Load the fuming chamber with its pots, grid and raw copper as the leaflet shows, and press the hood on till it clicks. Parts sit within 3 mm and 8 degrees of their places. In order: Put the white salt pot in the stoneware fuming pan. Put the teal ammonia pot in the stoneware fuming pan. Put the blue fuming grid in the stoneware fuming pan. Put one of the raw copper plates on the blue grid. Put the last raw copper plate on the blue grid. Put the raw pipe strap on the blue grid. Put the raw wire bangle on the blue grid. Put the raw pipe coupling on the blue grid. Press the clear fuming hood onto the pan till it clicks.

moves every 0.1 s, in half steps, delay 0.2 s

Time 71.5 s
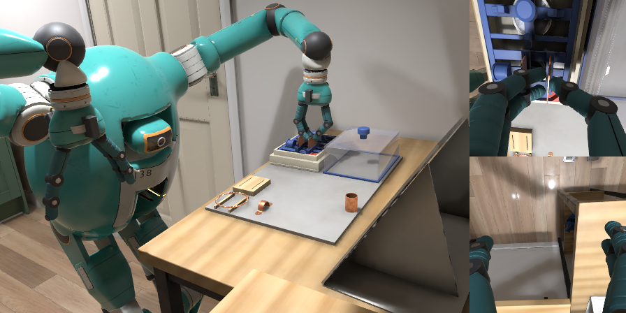C521 R432574402501600500557499582126t500425646i512574647m488574647e361518380 L544593509495600505582507443006t500512645i512489646m488489646e529519577

hold
hold
hold
L500482500e496488499
L497466494500504500500t500505500i500495500m500495500
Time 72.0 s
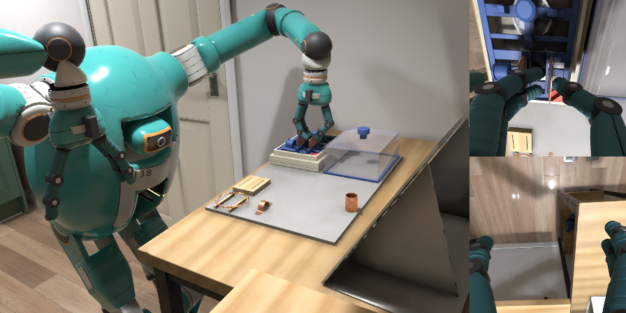C521 R432574402501600500557499582126t500425646i512574647m488574647e361518380 L544593509495600505582507443011t500515645i512487646m488486646e529519577

L486464477500518500500t500513500i500487500m500487500
L472476453499536501500t500521500i500479500m500479500
L460494428499554501500t500518500i500481500m500482500
L451510415499564501500m500488500
L445520409499566501500e523492410
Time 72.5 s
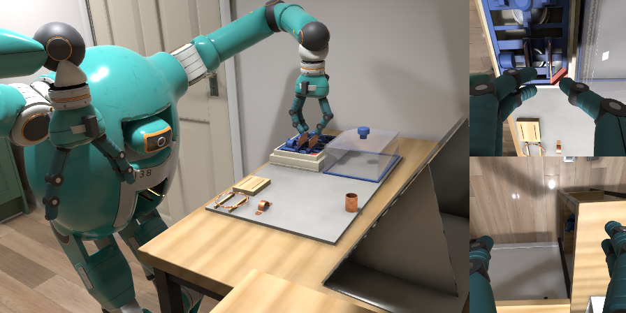C521 R432574402501600500557499582126t500425646i512574647m488574647e361518380 L540586502495600506569507428040t500529645i512473646m488473647e531516570

L445520406497568503500i500498500
L446518408496568502500
L446520410496566502500
L446520410497566500500
L446520408497566500500e495508401
